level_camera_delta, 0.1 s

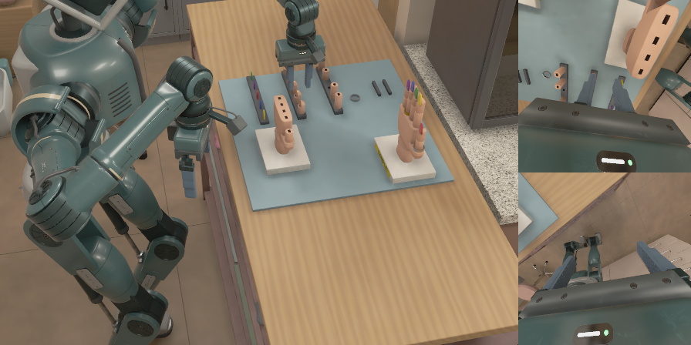R -117 996 1013, 0 100 0, -15 0 -99, 110. L 94 1167 1484, 0 100 0, -98 0 -20, 32. Base. Camera 2215, 0 70 71, 100 0 0

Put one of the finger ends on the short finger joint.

R500500500 L508526536500500500500 B500500500
